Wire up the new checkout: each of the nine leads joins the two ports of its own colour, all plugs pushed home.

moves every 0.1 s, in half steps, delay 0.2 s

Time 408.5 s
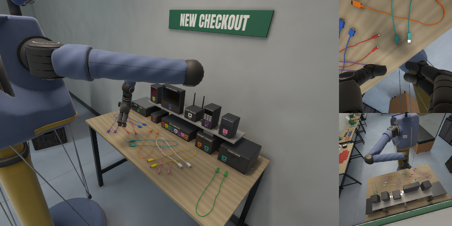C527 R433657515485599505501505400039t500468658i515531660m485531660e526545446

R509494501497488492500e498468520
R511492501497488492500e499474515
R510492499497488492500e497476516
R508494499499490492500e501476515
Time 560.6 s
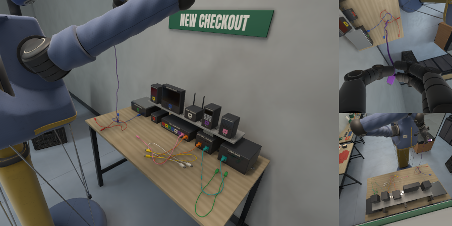C527 R410536557463586535414482453000t500486658i515505660m485511660e511474443

R525562443490498501500
R528560444487498500500
R528558446487498498500
R529560448486498496500e511526463
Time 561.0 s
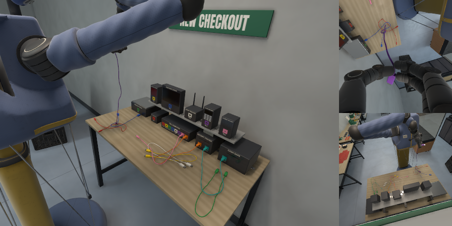C527 R416549545461588528415477453000t500486658i515505660m485511660e516483434

R531560447487498494500
R533558449487498494500
R534558451490498495500
R537560452492498494500
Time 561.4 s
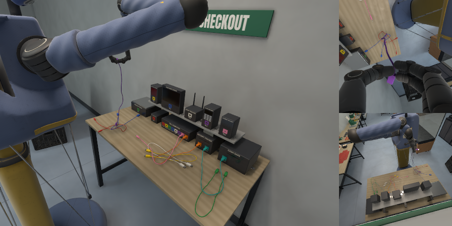C527 R424563533464591520415476454000t500486658i515505660m485511660e519489427

R539558451493500492500e508528455
R540558451495500491500e505526452
R539558453495500491500e509532451
R541560453495500491500e508536449
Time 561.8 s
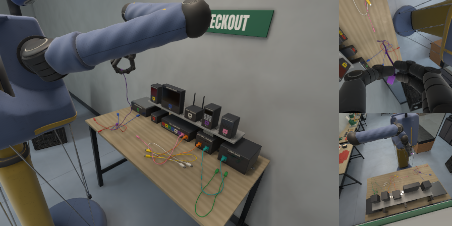C527 R433576522467593515414477455000t500486658i515505660m485511660e521495418

R540554457496500493500e504536450
R535548461497500492500e503532453
R527538468497500492500
R520528477
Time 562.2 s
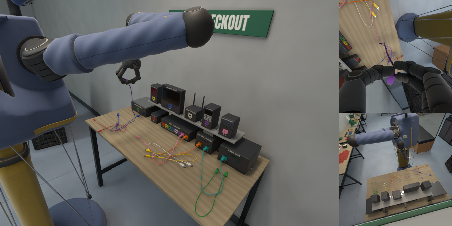C527 R443589513471595513413480455000t500486658i515505660m485511660e522502408

R512518485499500496500
R506510492
R501504496t500502499
hold
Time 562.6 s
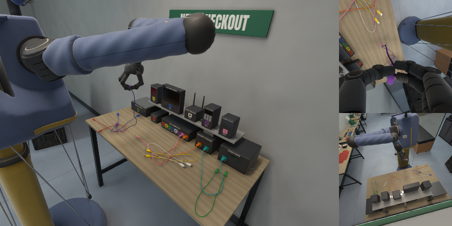C527 R447594509474596512413482455000t500486658i515505660m485511660e522505404

R498498501499500498500
hold
hold
R496496499
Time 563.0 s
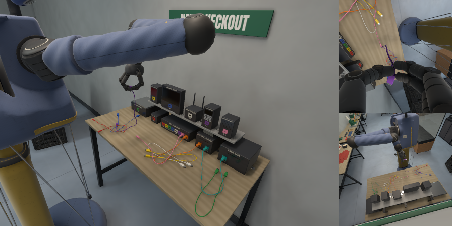C527 R447594509474596512412482455000t500486658i515505660m485511660e522505405

hold
R497496499
hold
hold
R496494501
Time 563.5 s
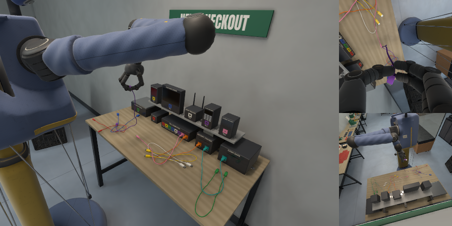C527 R447594509474596512412482455000t500486658i515505660m485511660e522505404

R496484501501500502500
R499470503501502504500
R501452502502502506500
R503438503502500506500e491486467
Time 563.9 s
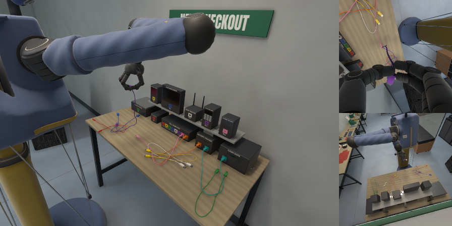C527 R447592509473596513413481455000t500486658i515505660m485511660e522505403

R504418505504500507500e489484460
R505406509507500508500e486486458
R506400511508500510500e485486463
R503398514506500511500t500503499e489484472
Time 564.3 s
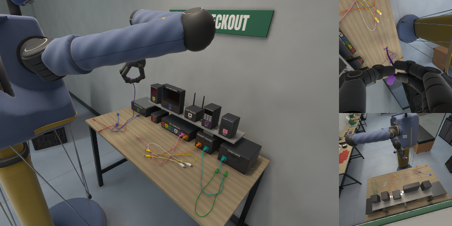C527 R449577510469594516413478456000t500486658i515505660m485511660e519501396

R496402520506500511500e490482484
R492404528506500511500
R485406537506500506500m500497499
R477410544506500504500
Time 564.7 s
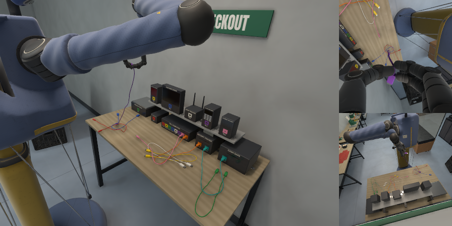C527 R449556514462590520415474454000t500486659i515505660m485511660e517496394

R471418552t500503498e494458540
R467422558e492450551
R462426563502500499500e490450558
R460434564
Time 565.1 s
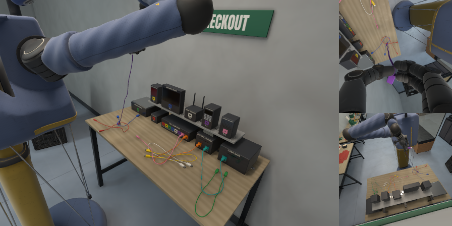C527 R445537524459589523416473454000t500486659i515505660m485511660e515485405

R462446557502500499500
R466456549504500499500
R473464539
R478472528
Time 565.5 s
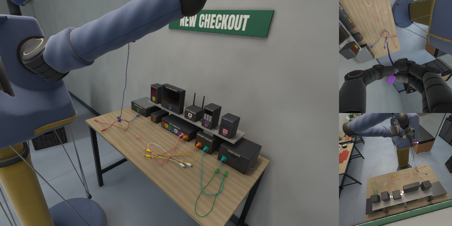C527 R438525537460589523415474453000t500486659i515505660m485511660e513476419

R482478523502502499500
R485484518504502499500
R489488512e497494499
R491490509
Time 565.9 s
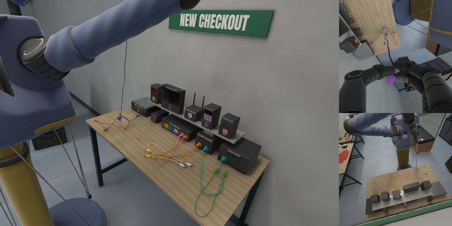C527 R434519544461589525415475454000t500486659i515505660m485511660e511472424

R493492504502500499500
hold
R496498499
hold
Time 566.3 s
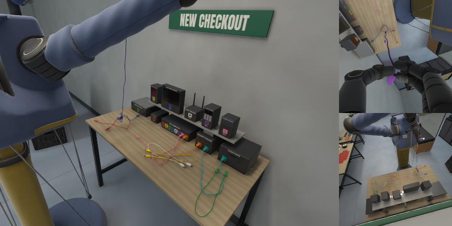C527 R433518545461588526415476453000t500486659i515505660m485511660e511471425

hold
hold
hold
hold
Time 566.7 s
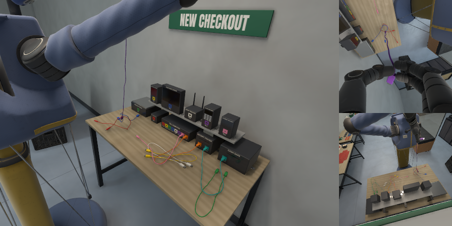C527 R433518545461588526415476453000t500486659i515505660m485511660e511471425

hold
R496514493498504501500
R495532485496510501500
R494552477494512502500
R494564468495510504500
R494582462495510504500i500497499e522554459
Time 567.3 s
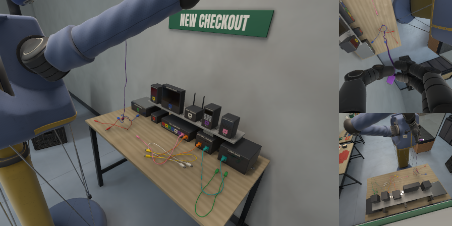C527 R433523543462588526413475458000t500486659i515505660m485511660e513475423

R496594455495512504500e522560453
R499600452494512500500e522558453
R504600450493510498500e518554458
R511598452491510497500e513548462
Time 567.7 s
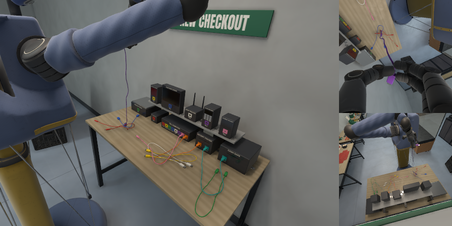C527 R433542534462589526410471467000t500486659i515505660m485511660e517486415

R520596451487512494500e512544466
R526594451489512491500e509542465
R530592450489512493500e506542462
R535590453489510493500e507544464
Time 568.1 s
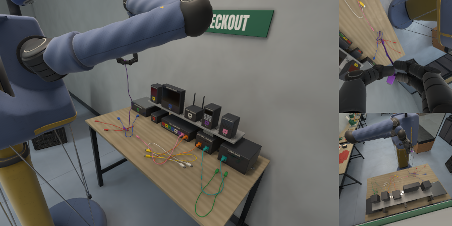C527 R437564523466591523407472476000t500486659i515504660m485511660e520496408

R541590453489510491500e508546466
R545592458489512491500e507546470
R547592463489512491500e506544475
R547590471491512492500e503544478
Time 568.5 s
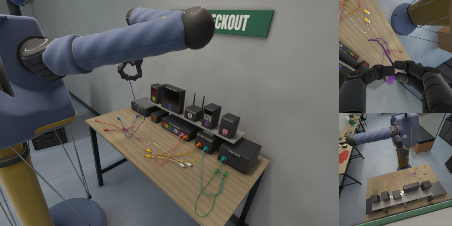C527 R446585513472594518404475486000t500486659i515504660m485511660e522505402

R551592477493512492500
R557592481492512490500
R558590485491512491500
R561590492492514490500e505540496
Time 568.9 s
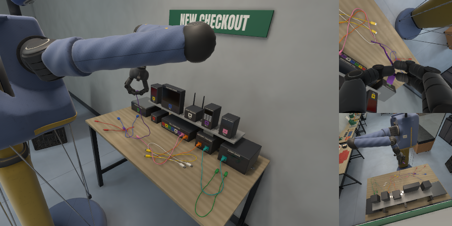C527 R458606507478597514402479496000t500486659i515504660m485511660e523515398

R562590496494514489500e504534494
R561588499494512489500
R562590502494512487500
R564588508494514487500
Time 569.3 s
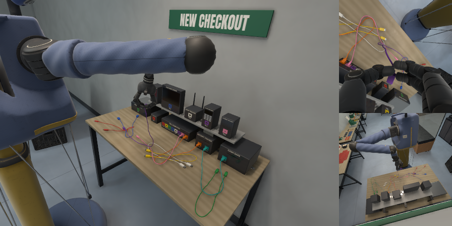C527 R472626505485598510401484506000t500486659i515504660m485511660e524523399

R566586514494514489500
R565586518492512490500e508528542
R563584523492512488500
R563582532492514488500
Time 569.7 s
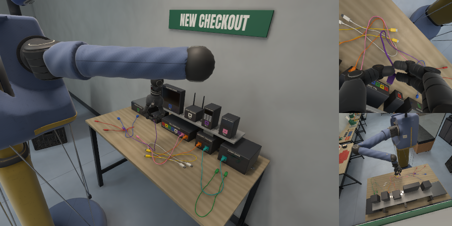C527 R486646507492600505402492516000t500486659i515504660m485511660e526530407

R563580536494514489500
R564580540496512487500e505534566
R563580542498512482500
R555574545499512479500
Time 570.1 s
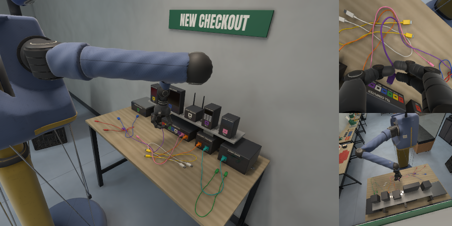C527 R501665513499600499403500526000t500486659i515504660m485511660e528537420

R547566541499512479500
R535554535499512479500e496530565
R522542527497514480500e496524563
R509528520497514480500e495516561
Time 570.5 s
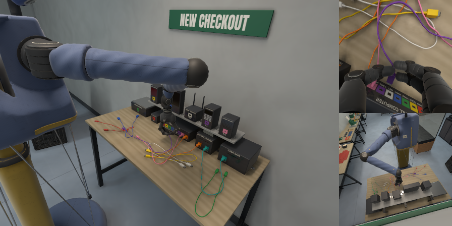C527 R513682521512599496407513534000t500486659i515504660m485511660e527544435

R503520514497512480500e494514557
R506506519496512482500e492512558
R513502521495512485500
R513500519496508489500t500503499i500499499
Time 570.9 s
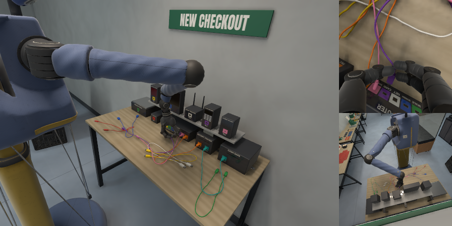C527 R516688524526596492413527542000t500486659i515504660m485511660e526547448

R508498512
hold
hold
R498496501
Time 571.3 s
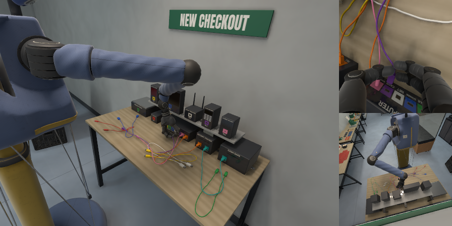C527 R519689528531594488417533546000t500486659i515504660m485511660e525548453

hold
hold
hold
hold
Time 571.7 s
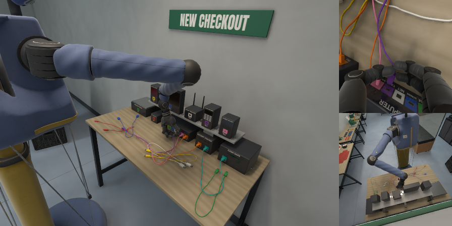C527 R519689528531594488417533546000t500487659i515505660m485511660e525548454

R497496499
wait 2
R498496501
hold
R500494506
R505488515499500503500
R508490518
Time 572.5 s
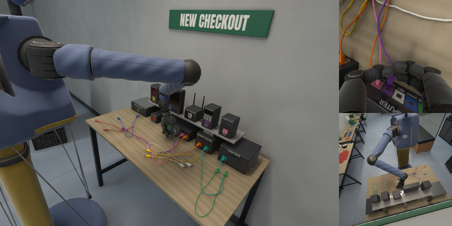C527 R520689528531594488417533546000t500487659i515505660m485511660e525548454

R507498515499502503500
R505504509
R507504508
R506502506
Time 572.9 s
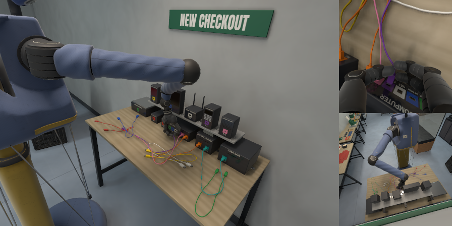C527 R522688531529595487417531546000t500487659i515505660m485511660e524548456

R501498504
Rt500503498i500498499
R499494504
hold
